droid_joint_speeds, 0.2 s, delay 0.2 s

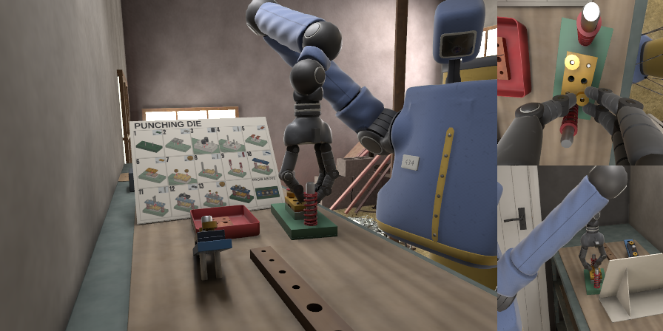R joints 139 21 -115 125 -59 34 24, 557 -1 91, 0 1 -100, -98 19 0, 10, tips 0 -17 175, 15 17 177, -15 15 177. Torso joints 457. Camera 1019 637 281, -43 -89 -15, -90 44 -3

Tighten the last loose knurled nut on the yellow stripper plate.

[-0.07, 0.04, 0.12, 0.02, -0.13, -0.04, 1.72, 1.00, 0.000, -0.012, 0.007, 0.000, 0.010, 0.005, 0.000, 0.008, 0.005, -0.003]
